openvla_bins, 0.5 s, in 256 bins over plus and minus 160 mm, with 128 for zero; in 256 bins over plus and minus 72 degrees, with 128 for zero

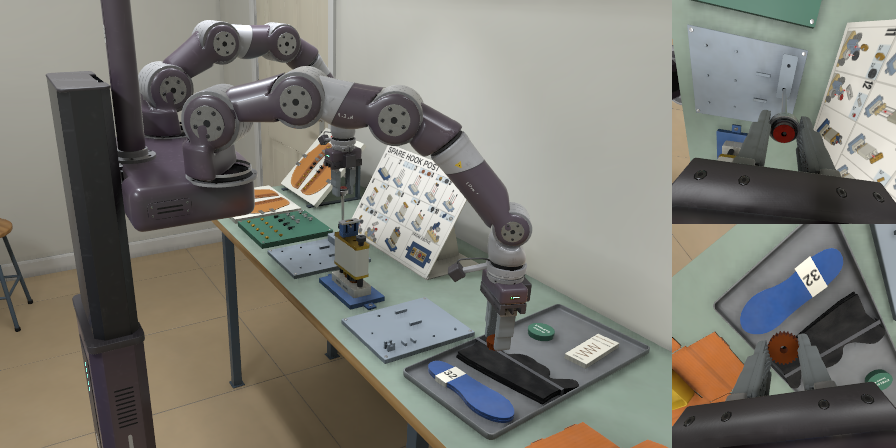R 299 209 1152, -1 93 37, -14 -36 92, 34. L 20 -96 1776, 0 93 36, 88 -17 45, 33. Base. Camera 742, 1 -93 -36

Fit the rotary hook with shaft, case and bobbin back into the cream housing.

128 128 128 128 128 128 0 142 100 64 128 128 128 62 128 128 128
